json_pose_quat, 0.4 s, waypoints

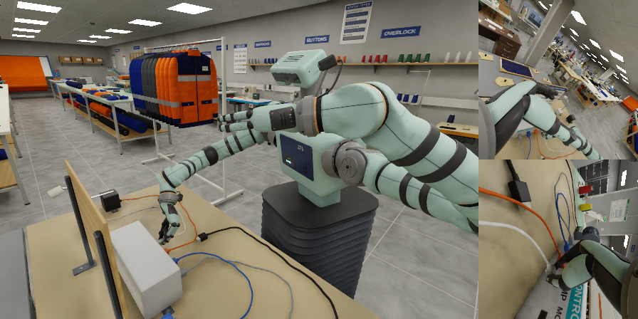R 612 -8 51, 53 20 -83, -34 94 1, 4, tips 13 26 104, 13 47 105, 6 38 53. L 443 229 482, 5 -99 -16, -99 -8 15, 81, tips 13 10 103, 18 -89 104, 3 -89 105. Base. Camera 640 636 565, -38 -85 -36, -91 41 1
{"right": {"position": [0.612, -0.008, 0.051], "rotation": [0.290, -0.162, 0.942, 0.054], "gripper": 0.004, "thumb": [0.013, 0.026, 0.104], "index": [0.013, 0.047, 0.105], "middle": [0.006, 0.038, 0.053]}, "left": {"position": [0.443, 0.229, 0.482], "rotation": [0.480, 0.593, -0.480, 0.434], "gripper": 0.081, "thumb": [0.013, 0.010, 0.103], "index": [0.018, -0.089, 0.104], "middle": [0.003, -0.089, 0.105]}, "base": [0.000, 0.000, 0.000]}

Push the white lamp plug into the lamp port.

{"right": {"position": [0.614, -0.008, 0.051], "rotation": [0.287, -0.160, 0.943, 0.051], "gripper": 0.000, "thumb": [0.014, 0.038, 0.100], "index": [0.015, 0.036, 0.101], "middle": [0.006, 0.038, 0.052]}, "left": {"position": [0.444, 0.229, 0.482], "rotation": [0.480, 0.593, -0.481, 0.433]}}
